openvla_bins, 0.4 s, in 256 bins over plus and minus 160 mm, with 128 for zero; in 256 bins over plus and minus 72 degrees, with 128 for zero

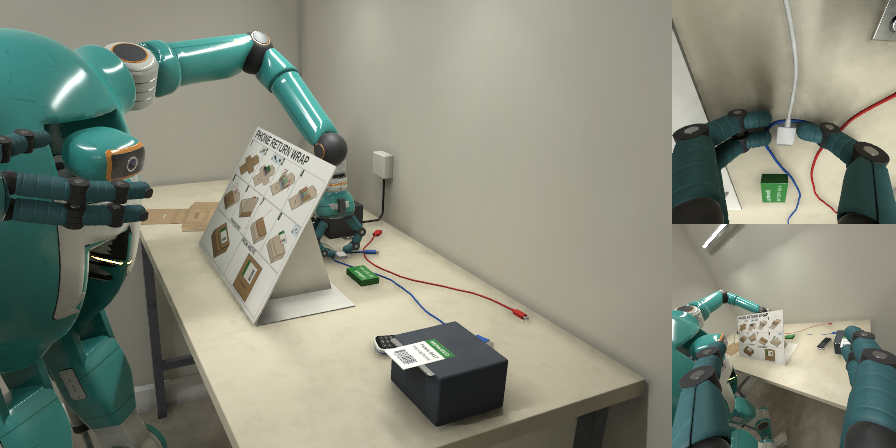R -238 -51 562, 53 -18 83, 79 44 -42, 126, tips 0 -75 146, 12 74 147, -12 74 147. L 5 69 1330, 7 98 21, 90 -15 40, 24, tips 0 21 129, 12 -20 130, -12 -20 130. Base. Camera 497, 1 -95 -32

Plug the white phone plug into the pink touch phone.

128 128 128 128 128 128 255 128 128 128 128 128 128 128 128 128 133 126 122 136 131 139 48 128 128 128 128 128 128 128 128 128 128 128 128
